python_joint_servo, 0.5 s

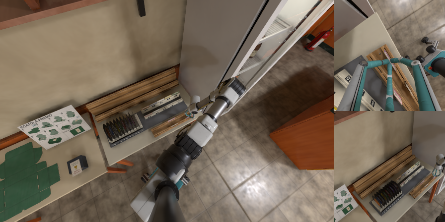R joints 10 99 -77 112 61 -26 -66, 193 -596 62, 0 0 -100, -17 99 0, 0, tips 0 -3 199, 7 5 199, -5 4 199. Torso joints 530. Base. Head -49 64. Camera 12 -60 1269, 29 -32 -90, -75 -66 0
arm.servo_j([0.172, 1.723, -1.350, 1.958, 1.057, -0.452, -1.147])
arm.gripper.move(0.000)
arm.move_thumb(0.000, -0.003, 0.199)
arm.move_index(0.007, 0.005, 0.199)
arm.move_middle(-0.005, 0.004, 0.199)
torso.move(0.530)
base.move(0.000, 0.000, 0.000)
head.move(-0.850, 1.121)

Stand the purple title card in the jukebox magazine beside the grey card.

arm.servo_j([0.318, 1.696, -1.195, 2.112, 1.140, -0.812, -1.124])
arm.gripper.move(0.002)
arm.move_thumb(0.000, 0.007, 0.195)
arm.move_index(-0.005, -0.003, 0.193)
arm.move_middle(0.009, -0.005, 0.193)
torso.move(0.529)
head.move(-0.848, 1.121)
